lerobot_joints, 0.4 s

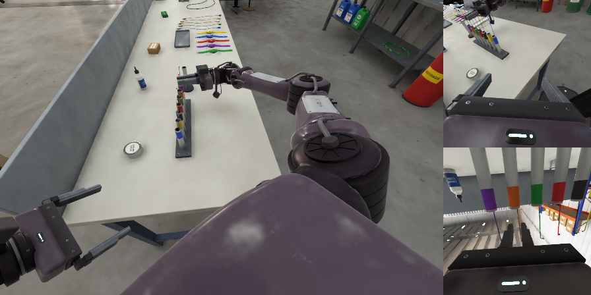R joints 58 61 -72 54 3 70 75, 657 -370 163, 50 86 1, -86 50 0, 16. L joints 24 58 -18 138 -65 8 -127, 358 44 168, 12 -82 -56, -97 1 -23, 110. Torso joints 708. Camera 107 -53 550, 42 -42 -81, -71 -71 0
{"right_j1.pos": 58.2, "right_j2.pos": 61.0, "right_j3.pos": -72.2, "right_j4.pos": 53.9, "right_j5.pos": 3.3, "right_j6.pos": 69.6, "right_j7.pos": 74.6, "right_grip.pos": 14, "left_j1.pos": 23.7, "left_j2.pos": 58.0, "left_j3.pos": -18.3, "left_j4.pos": 138.1, "left_j5.pos": -65.1, "left_j6.pos": 7.7, "left_j7.pos": -127.1, "left_grip.pos": 100, "t1.pos": 707.6}

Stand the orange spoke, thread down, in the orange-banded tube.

{"right_j1.pos": 56.4, "right_j2.pos": 65.8, "right_j3.pos": -69.5, "right_j4.pos": 54.5, "right_j5.pos": 2.9, "right_j6.pos": 73.7, "right_j7.pos": 75.6, "right_grip.pos": 29, "left_j1.pos": 23.7, "left_j2.pos": 58.0, "left_j3.pos": -18.2, "left_j4.pos": 138.2, "left_j5.pos": -65.1, "left_j6.pos": 7.7, "left_j7.pos": -127.1, "left_grip.pos": 100, "t1.pos": 707.7}
